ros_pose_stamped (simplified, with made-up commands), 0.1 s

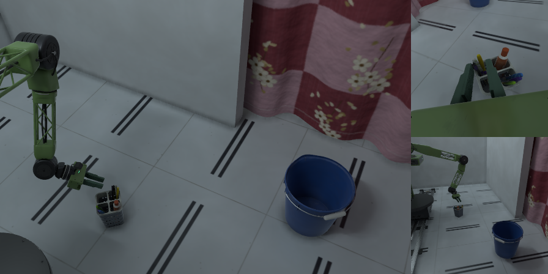R 599 -80 200, 37 -80 -48, -86 -49 15, 26. Base. Camera -118 -910 1615, 60 29 -74, 43 -90 0
pose: {position: {x: 0.5986, y: -0.0796, z: 0.1999}, orientation: {x: 0.761, y: -0.400, z: 0.404, w: 0.312}}
gripper: {position: 0.0259}
base: {forward: 0.0000, left: 0.0000, turn_left: 0.000}

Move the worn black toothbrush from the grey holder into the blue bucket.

pose: {position: {x: 0.6132, y: -0.0816, z: 0.1792}, orientation: {x: 0.788, y: -0.351, z: 0.412, w: 0.294}}
